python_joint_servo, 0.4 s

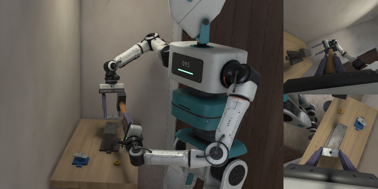R joints 73 111 -97 118 -77 61 -75, 256 -446 880, 8 29 -95, 96 -26 0, 68. L joints 29 13 -54 74 -41 66 -25, 348 -149 974, -31 -92 25, -12 29 95, 25. Torso joints 395. Base. Camera 1114 1181 1533, -52 -81 -28, -85 53 4
right.servo_j([1.277, 1.945, -1.689, 2.066, -1.346, 1.073, -1.310])
right.gripper.move(0.068)
left.servo_j([0.514, 0.219, -0.951, 1.299, -0.707, 1.148, -0.439])
left.gripper.move(0.025)
torso.move(0.395)
base.move(0.000, 0.000, 0.000)

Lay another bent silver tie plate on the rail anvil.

right.servo_j([1.231, 1.812, -1.693, 2.179, -1.513, 0.901, -0.812])
right.gripper.move(0.058)
left.servo_j([0.493, 0.193, -0.934, 1.268, -0.671, 1.183, -0.474])
left.gripper.move(0.000)
